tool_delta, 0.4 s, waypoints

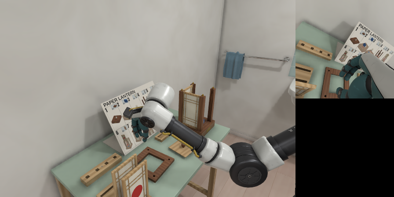R -41 445 616, 0 100 1, -54 0 84, 22, tips 15 28 125, 24 66 126, 6 65 126, -10 40 66, -21 39 59. Base. Camera 714, -2 43 90, 100 4 0

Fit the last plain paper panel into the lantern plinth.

R599458513500501466500t500500500i500500501m500500500r500500501l499500500 B500500500
